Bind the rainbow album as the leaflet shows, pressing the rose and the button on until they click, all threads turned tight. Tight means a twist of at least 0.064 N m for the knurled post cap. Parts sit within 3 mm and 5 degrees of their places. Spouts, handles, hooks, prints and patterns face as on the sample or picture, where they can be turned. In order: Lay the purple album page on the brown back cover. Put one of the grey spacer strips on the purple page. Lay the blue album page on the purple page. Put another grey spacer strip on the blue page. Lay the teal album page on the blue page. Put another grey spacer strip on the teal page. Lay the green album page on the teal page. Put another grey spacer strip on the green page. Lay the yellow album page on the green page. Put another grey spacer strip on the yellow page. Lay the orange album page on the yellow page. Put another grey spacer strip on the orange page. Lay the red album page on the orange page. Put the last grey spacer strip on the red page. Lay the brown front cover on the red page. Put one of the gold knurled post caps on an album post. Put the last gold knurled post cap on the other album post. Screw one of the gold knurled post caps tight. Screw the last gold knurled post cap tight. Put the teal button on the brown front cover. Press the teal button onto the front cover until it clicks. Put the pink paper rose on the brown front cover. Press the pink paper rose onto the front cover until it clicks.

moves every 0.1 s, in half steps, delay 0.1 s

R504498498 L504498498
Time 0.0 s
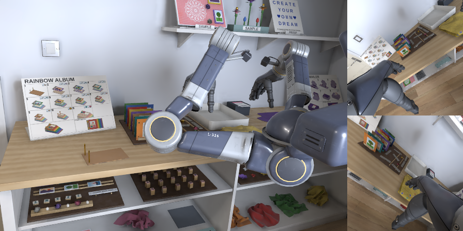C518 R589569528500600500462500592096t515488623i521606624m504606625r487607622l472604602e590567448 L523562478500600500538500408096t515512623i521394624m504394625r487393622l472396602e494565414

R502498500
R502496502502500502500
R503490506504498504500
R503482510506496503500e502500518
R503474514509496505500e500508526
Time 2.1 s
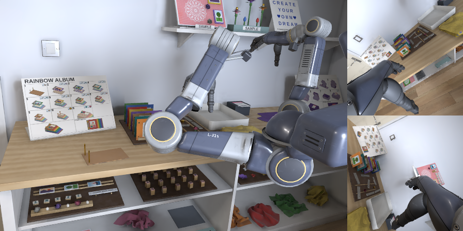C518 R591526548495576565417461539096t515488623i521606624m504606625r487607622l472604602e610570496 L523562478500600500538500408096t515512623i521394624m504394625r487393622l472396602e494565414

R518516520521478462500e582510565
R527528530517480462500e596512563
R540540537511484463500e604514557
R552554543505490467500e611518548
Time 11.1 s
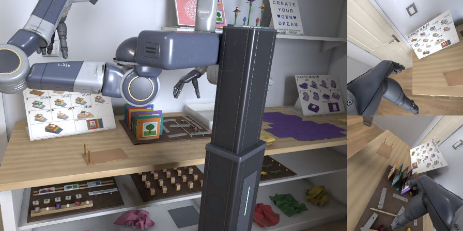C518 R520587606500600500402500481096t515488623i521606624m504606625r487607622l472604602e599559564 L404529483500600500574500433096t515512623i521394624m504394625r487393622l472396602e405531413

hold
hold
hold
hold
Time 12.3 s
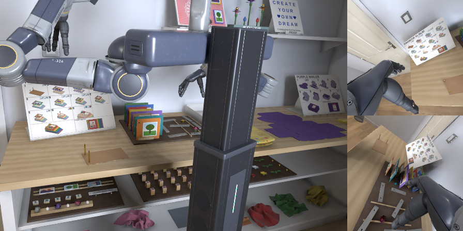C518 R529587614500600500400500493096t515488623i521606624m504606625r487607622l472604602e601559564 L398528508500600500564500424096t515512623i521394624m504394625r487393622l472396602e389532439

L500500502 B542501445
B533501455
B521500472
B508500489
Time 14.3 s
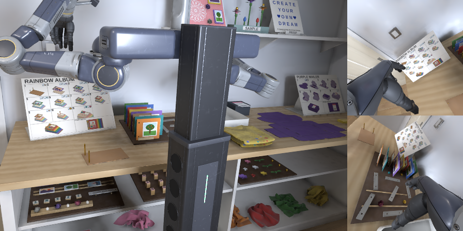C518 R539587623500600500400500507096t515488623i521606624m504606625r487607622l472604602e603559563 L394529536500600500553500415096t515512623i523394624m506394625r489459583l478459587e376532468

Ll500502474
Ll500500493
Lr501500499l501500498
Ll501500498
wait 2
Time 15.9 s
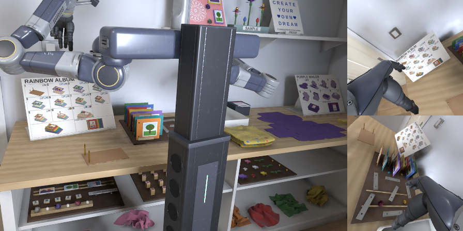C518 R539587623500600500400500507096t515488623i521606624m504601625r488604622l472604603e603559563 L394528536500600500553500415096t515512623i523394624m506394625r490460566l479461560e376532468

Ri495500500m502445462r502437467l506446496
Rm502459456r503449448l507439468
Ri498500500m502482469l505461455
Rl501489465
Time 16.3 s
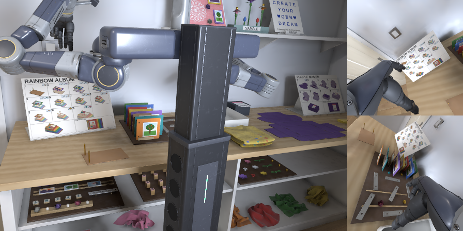C518 R539587623500600500400500507071t515488623i516604624m506544581r490539575l479538577e603559563 L394528536500600500553500415096t515512623i523394624m506394625r490460566l479461560e376532468

Rm500499494l500501484
Rm500500495r500501495l500501494
hold
hold
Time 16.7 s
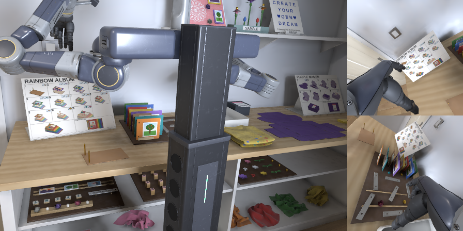C518 R539587623500600500400500507072t515488623i515606624m506543575r490540568l478539561e603559563 L394528536500600500553500415096t515512623i523394624m506394625r490460566l479461560e376532468

hold
R486512503500510500500t500505501i500496501 L507516509505502491500t500495501i501508501m500505500e501508490
R469528509500524500500t500512501i500489501 L514538521508504483500t500488501i501515501m500512500e500522474
R451544517500536500500t500512501i500488501 L519558530512504479500t500489501i500514501m500512500e501532466
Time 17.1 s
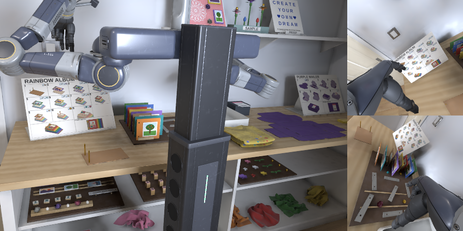C518 R536589624500600500401500513067t515491624i516603625m506543574r490540566l478539560e603560563 L396531538504600502552500415096t515509624i524400625m506397625r490460566l479461560e376532467

R440556524502548500500t500511499i500487495 L524574540516504474500t500487500i500511500m500512500e503542464
R429564535502558500500t500511493i500487488e494514505 L530590547514504475500t500488500i500511500m500512500e502562482
R420566544500564500500t500513485i500487483e469522537 L537598551512504479500t500488500i500511500m500512500e503578506
R416564552500560500500t501511484i501489487e451528555 L543604552509504487500t500487500i500511500m500512500e504584526
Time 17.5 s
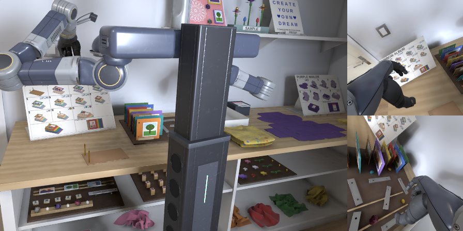C518 R520604632500600499417501555037t515510618i516581614m506543574r490540566l478539560e598565567 L403552550524596512549498413060t515491624i524418626m506415625r490460566l479461560e376547462

R415562556502550500500t501510489i501491494e439526562 L543606552t500489500i500512500m500512500e507580535
R417558556502542500500t500504495i500497499e431522563 L545602552505500493500t500490500i500513500m500512500e515574533
R423556553502536500500t500503498i500497500e425524557 L547600552507502489500t500491500i500512500m500512500e518576526
R432548544502528500500i500499500l500500499e428522547 L545596556512504481500t500491500i500506500m500510500e530586517
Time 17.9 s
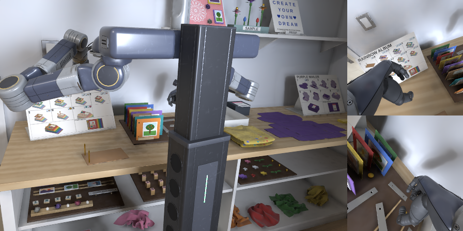C518 R502618645500600499439501579025t516518607i516573608m506543574r490540566l478539560e583570581 L413575562531594515547498412032t515478624i524433626m506430625r490460566l479461560e379564468

R443542537502522500500t500503499i500497499m500500498r500500498l500501498e435518536 L542594560516504472500t500491500i500504500m500505500e543598508
R458540528502518500500t500501500i500499500m500500501r500500499l501500500e448518523 L540594563519506466500t500496500m500503500e554602501
R474542518502512500500t500502500i500497499m500500499r500500499l501500499e461518514 L540594565523508462500m500501500e564600498
R487540509502506500500i500500501m500500501r500500501l500500501e476516504 L540594567526508457500t500496499i499503499m500504499r500500499l500500499e570592500
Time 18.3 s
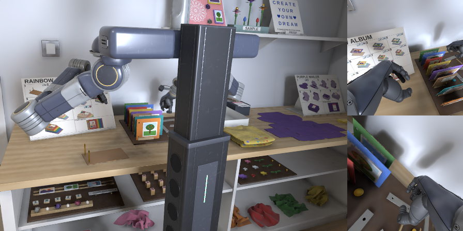C518 R492627652500600499450501587021t516521606i517571607m506543574r490540565l479539559e572574586 L424596577554580524542499409020t515471624i524437626m506436625r490460566l479461560e390585469

R496532502i500499500 L538592567526508455500t500498500i500500499m501501500
R500518500t501501500i500501500 L534584563524506458500i500499500
Ri500501500 L532574559523506462500m500499500
L533562551519504468500r500500501
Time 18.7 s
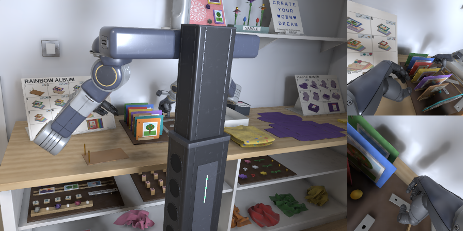C518 R491632652500600500451500587020t517522606i517571607m506543574r490540566l478539560e570576586 L434613592578554531536502407017t515469624i524437625m507437625r491460566l479461559e405600473

L534550541514502477500
L533532527507500487500
L528514516504500496500
L514504505
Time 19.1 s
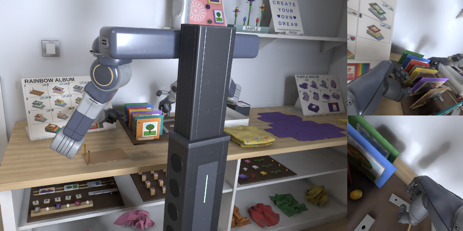C518 R491632652500600500451500587020t517522606i517571608m506543574r490540566l478539560e570576586 L442621599584542533535504406018t515469624i524437626m506437625r491460566l479461559e412604479

L504500500
hold
hold
R504516498 L516504505500498500500
R506532497 L533510509e503500510
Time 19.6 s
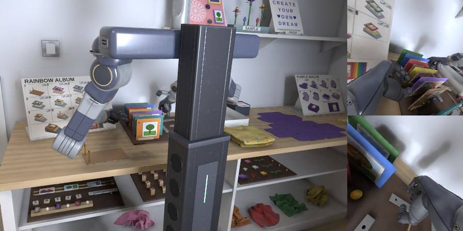C518 R491632652500600500451500587020t517522606i517571608m506543574r490540566l478539560e570576586 L442621599584542533535504406018t515469624i524437626m506437625r491460566l479461559e412605479

R506534497 L537510511
R502528498 L529506509
R500516496 L516502505
L504500500
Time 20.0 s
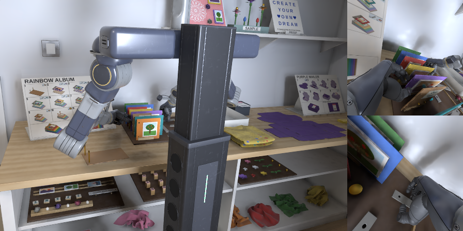C518 R492640652500600500451500587020t517522606i517571607m506543574r490540566l478539560e570579584 L450623602584542534536504407018t515469624i524437626m506437625r491460566l479461559e413605482

hold
hold
hold
hold
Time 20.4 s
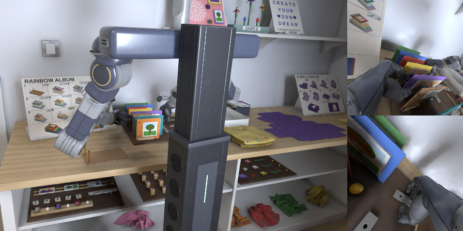C518 R492640652500600500451500587020t517522606i517571607m506543574r490540566l478539560e570579584 L450623602584542534536504407018t515469624i524437626m506437625r491460566l479461559e413605482

Ri500500501
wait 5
Ri500499500 Lt500499500i500502500
Rt500505500i500495500 Lt500495500i500506500m500504500
Lt500495500
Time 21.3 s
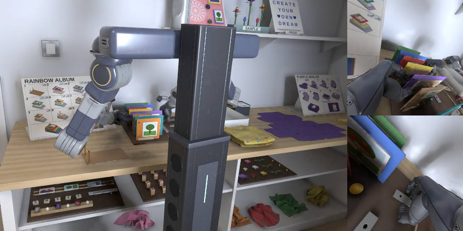C518 R492639652500600500451500587018t517523606i517570607m506543574r490540566l478539560e570579584 L450623602584542534536504407015t515468625i524439626m506438625r491460566l479461559e413605482

Ri501495500 Lt500495500i500506500m500504500
Rt500502500i500495500 Lt500495500i500506500m500505500
Lt500495500i500506500
Rt500502500i500496500 Lt500495500i500505499m500505500
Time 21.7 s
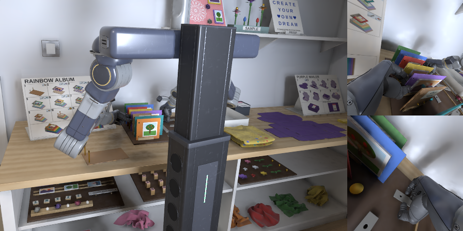C518 R492640652500600500451500587011t517528606i518564607m506543574r490540566l478539560e570579584 L450623602584542534536504407002t515462625i524446626m506444625r491460566l479461559e413605482

Rt500503500i500496500 Lt500498500i500502499m500505500
Rt500503500i500496500 Lt500498499i499503499m500502500
Rt500499500i500499500 Lt500490497i498506499m500501499r499500499
Rt500502499i500497499m500500498r500500498l501500498 Lt501483494i498509497m500504497r500500497l500500498
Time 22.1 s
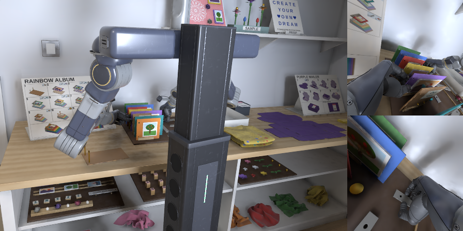C518 R492639652500600500451500587009t517529607i518562608m506543574r490540566l478539560e570579584 L450623602584542534536504407000t515461625i524447626m506447625r490460566l479461559e413605482

Rm500500497r500500497 Lt502479492i497511496m499507496l501500497
Rt501504499i501496499m500500497l501500497 Lt502481492i497511495r500500497
Rm500500497r500500497 Lt502480492i497512495r500500497l501499497
Ri501496498m500500497r500500497l500500498 Lr500500497
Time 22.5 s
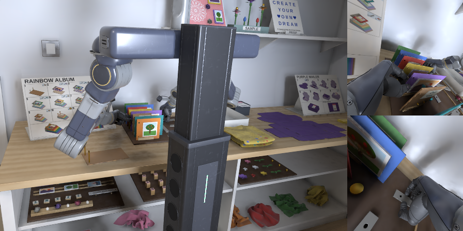C518 R492639652500600500451500587008t517530607i518562608m506543571r490540563l479539557e570579584 L450623602584542534536504407000t515459624i524447626m505447625r490460563l479461557e413605482

R500490498m500500497r500500497l500500498 L496488496r500500497l500500498
R500470496m500500497r500500497l500500498 L489472493r500500497l500500498
R499456486500498500500 L473458486
R499454470500494500500m500501498r500501498l500501498e520482500 L456446480r500499497l500499498
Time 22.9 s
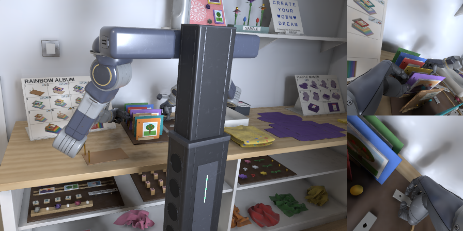C518 R492634651500600500450500587008t518530607i518562608m506543567r490540560l479539555e571578585 L447618601584542534536504407000t515459624i525448626m505447625r491460559l479460553e411604480

R498450454500490500500e528482495 L439436473e464480483
R496446438500486500500e529484491 L427428469e460474482
R495442422500480500500t499503498r499501499e533484489 L427426467m500508496r499499499l500499499e462472481
R492434410500476500500e533480489 L433430466498500498500e464472483
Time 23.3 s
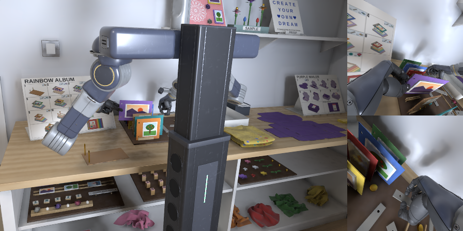C518 R491623638500600501441500581009t518530607i518562608m506544566r490541558l479540553e578574582 L432603595584542534536504407000t515459624i525449626m505447625r490459557l479459552e403599476

R489432403500476500500e528478493 L445444465494500497500e466474483
R487434397498474500500e522476498 L460458461487500493500r500498499l500499499e472474480
R482438395498474500500e512478503 L475470450477498490500e475474472
R478442394500472500500e503478510 L486480435466496485500e474472462
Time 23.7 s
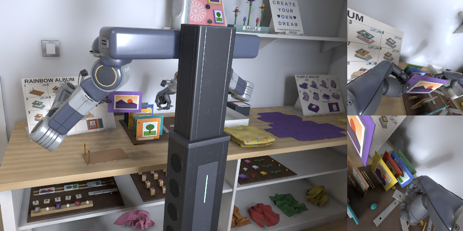C518 R488608616500600501427499568008t517530607i518563608m506544566r490541558l478541553e584569581 L422593586585542531537493407000t515459624i525449626m506447625r490457556l478458551e397593470

R472450390500472498500e492482517 L490488417456494480500e472466454
R466460389498472498500e478484526 L491492402446494477500
R460472389498470500500e465488529 L491504396439494473500
R454482390498470500500e451492537 L493522398437494474500
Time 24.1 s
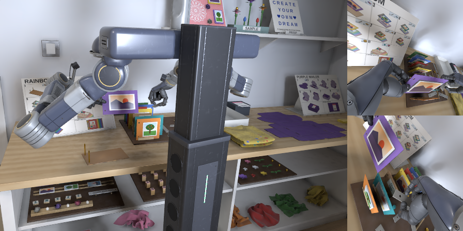C518 R480599592500600501413500550008t517530607i518563608m506544566r490541558l478541553e580566586 L420592565591537520537452421000t515459624i525449626m506447625r490457556l478458550e392585459

R450490390498470500500 L493542400437496474500
R450496390500472500500 L489556403435494472500
R448502390500472500500 L485562403435494472500
R446508390498472500500e394506532 L481560403437494474500
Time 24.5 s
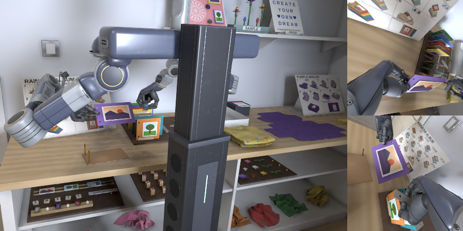C518 R469598567500600501404500530008t517530607i518563608m506544566r490541558l478541553e562567594 L418603543596524510526414456000t515459624i525449626m506447625r490457556l478458550e392581449

R448510394498474500500e390506522 L482554411441496475500t503481492i496512495
R451512402500476500500e389508512 L483548421448496479500
R458512415500478502500e406510503 L486542435458496482500
R466510433498482502500e425506495 L489540451469498487500
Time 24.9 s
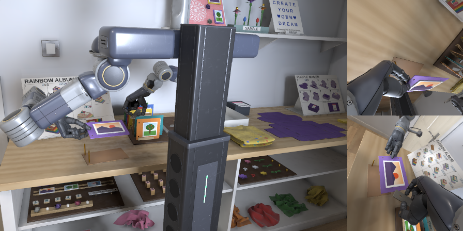C518 R457601546500600501401500511008t517530607i518563608m506544566r490541558l478541553e538568598 L413613525599511508511401494000t515460624i525449626m506447625r490457556l478458550e392579445

R473510446498486500500 L497536468481500492500
R480508456500488500500 L501534486492500497500
R487504469 L502524496496500498500
R495502486500498502500
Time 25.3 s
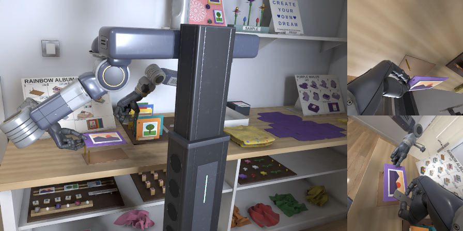C518 R452603537501600500400501503008t517530607i518563608m506544566r490541558l478541553e528569596 L412620521599507508507400504000t515460624i525449626m506447625r490457556l478458550e392580445

R502500498 L504500500500502502500t504480492
hold
hold
hold
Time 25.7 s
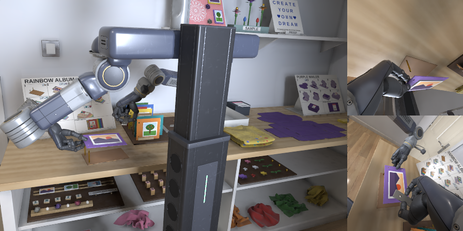C518 R452603536500600500400500502008t517530607i518563608m506544566r490541558l478541553e526569596 L412620521599508507508400504000t515460624i526449626m506447625r490457556l478458550e392580445

hold
R504500502 L504498502
Li495512495
hold
L502498500
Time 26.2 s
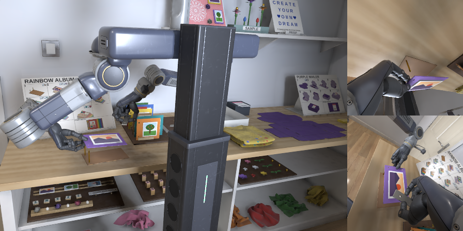C518 R452603536500600500400500502008t517530607i518563608m506544566r490541558l478541553e526569596 L412620521599508507508400504000t515460624i525449626m506447625r490457556l478458550e392580446

hold
L502500500498500498500
L504510498494498497500e495498509
L504520496489498493500e493498513
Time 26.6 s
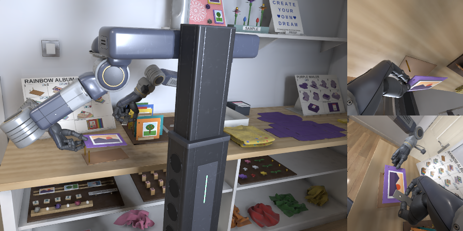C518 R452603536500600500400500502008t517530607i518563608m506544566r490541558l478541553e526569596 L412621521600507507507400505000t515460624i525449626m506447625r490457556l478458550e392580446

L502522496487500493500
L504520498489500495500
L504518500
L504516500
